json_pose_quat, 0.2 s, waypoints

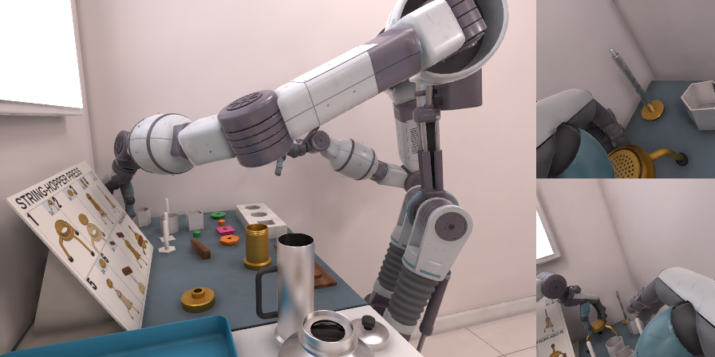R 473 -79 1030, 38 76 -52, 92 -25 30, 119, tips 21 -14 152, 30 130 154, 6 130 155. L 875 156 892, 0 0 -100, -97 24 0, 67, tips 21 -13 153, 30 -101 155, 5 -101 154. Base. Camera 261 1010 1192, 16 -97 -19, -99 -17 -1
{"right": {"position": [0.473, -0.079, 1.030], "rotation": [0.178, -0.646, -0.587, -0.454], "gripper": 0.119, "thumb": [0.021, -0.014, 0.152], "index": [0.030, 0.130, 0.154], "middle": [0.006, 0.130, 0.155]}, "left": {"position": [0.875, 0.156, 0.892], "rotation": [0.001, -0.615, 0.788, 0.000], "gripper": 0.067, "thumb": [0.021, -0.013, 0.153], "index": [0.030, -0.101, 0.155], "middle": [0.005, -0.101, 0.154]}, "base": [0.000, 0.000, 0.000]}

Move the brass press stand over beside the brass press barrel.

{"right": {"position": [0.472, -0.079, 1.030]}, "left": {"position": [0.873, 0.155, 0.903], "rotation": [0.000, -0.615, 0.788, 0.001], "gripper": 0.052, "thumb": [0.023, -0.043, 0.149], "index": [0.029, -0.080, 0.152], "middle": [0.006, -0.090, 0.152]}}
